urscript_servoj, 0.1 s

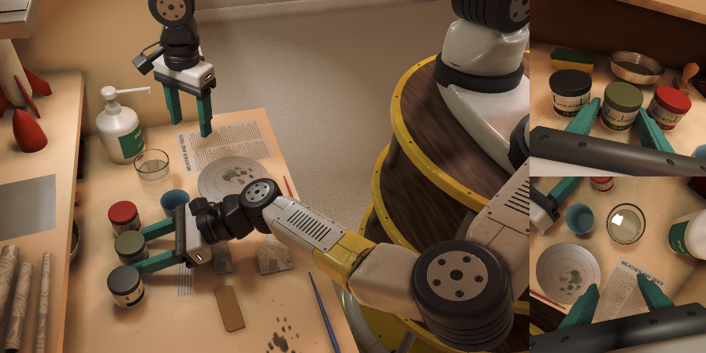R joints -14 48 -24 85 11 49 125, 680 -174 134, 0 0 -100, 71 -71 0, 64. L joints 38 101 63 95 -3 -56 96, 821 39 19, 92 -8 -38, -9 -100 0, 58. Camera 703 550 706, -17 -68 -71, -97 23 1
servoj([-0.2420, 0.8422, -0.4162, 1.4882, 0.1922, 0.8550, 2.1853]) # right
rq_move(106) # right
servoj([0.6553, 1.7622, 1.1045, 1.6595, -0.0594, -0.9826, 1.6748]) # left
rq_move(120) # left

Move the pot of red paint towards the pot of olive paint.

sync()
